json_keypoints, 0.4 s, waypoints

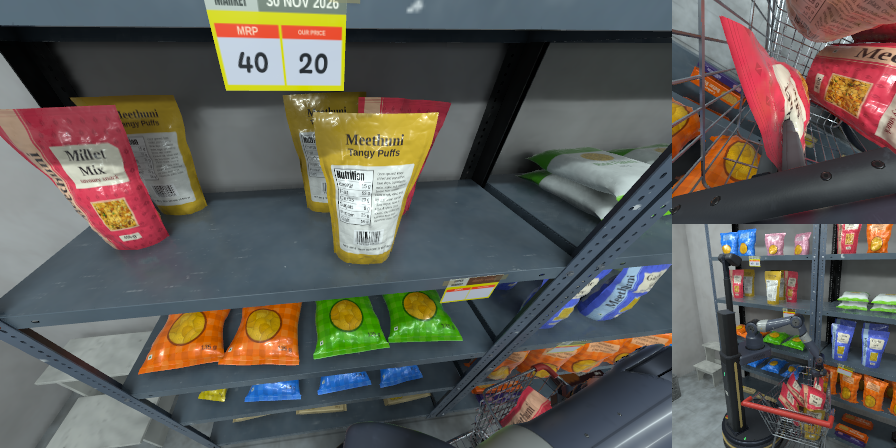R 361 -448 703, 0 0 -100, -93 36 0, 2. Base. Head 13 38. Camera 25 172 1616, 77 18 -61, 23 -97 0
{"arm": {"points": [360.9, -448.3, 823.2, 370.8, -452.3, 703.2, 350.4, -444.4, 703.2]}, "base": [0.0, 0.0, 0.000], "head": [0.235, 0.657]}

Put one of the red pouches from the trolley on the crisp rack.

{"arm": {"points": [361.6, -444.9, 823.2, 371.4, -449.5, 703.3, 352.7, -442.4, 703.1]}, "base": [0.2, -0.2, 0.000], "head": [0.232, 0.657]}
